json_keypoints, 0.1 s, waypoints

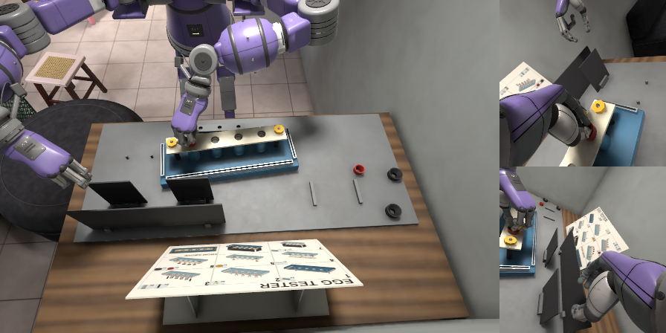R 649 -243 234, 0 0 -100, 53 85 0, 38, tips 15 20 124, 24 73 126, 6 74 125, -10 40 66. L 494 -6 152, 1 -1 -100, -86 51 -1, 1, tips 15 -40 123, 23 -55 124, 6 -57 123, -10 -40 66. Base. Camera 965 133 797, -49 4 -87, 6 100 1
{"right": {"points": [648.3, -243.4, 354.2, 633.2, -267.8, 234.1, 664.1, -218.2, 234.4], "thumb": [14.7, 20.0, 124.0], "index": [23.9, 73.3, 125.5], "middle": [6.2, 73.5, 125.3], "ring": [-10.3, 40.0, 66.2]}, "left": {"points": [492.9, -5.0, 272.2, 484.4, -0.3, 152.1, 502.8, -11.2, 152.3], "thumb": [15.3, -39.8, 122.6], "index": [22.7, -55.4, 123.8], "middle": [6.2, -57.1, 123.3], "ring": [-9.8, -40.4, 65.6]}, "base": [0.0, 0.0, 0.000]}

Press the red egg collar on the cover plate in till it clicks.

{"right": {"points": [648.6, -243.3, 353.6, 633.2, -267.7, 233.5, 664.6, -218.2, 233.7], "thumb": [14.1, 19.7, 124.7], "index": [24.1, 73.8, 125.5], "middle": [6.3, 74.1, 125.2], "ring": [-10.3, 40.0, 66.3]}, "left": {"points": [492.5, -5.2, 252.7, 476.1, 5.5, 132.7, 510.1, -14.5, 132.7], "thumb": [14.6, -28.7, 124.6], "index": [24.4, -64.4, 126.1], "middle": [6.2, -63.0, 126.0], "ring": [-9.8, -40.6, 66.2]}, "base": [0.0, -0.2, 0.000]}
